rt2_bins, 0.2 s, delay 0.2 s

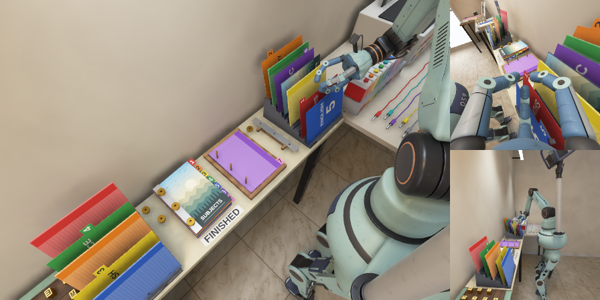R 341 -190 226, 37 87 -32, 63 -49 -61, 20, tips 0 -18 147, 15 9 146, -16 9 146. Base. Camera 59 434 803, 45 -35 -82, -68 -73 -6

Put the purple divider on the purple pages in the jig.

0 153 103 141 104 113 155 220 128 128 128 128 128 128 128 128 128 128 128 128
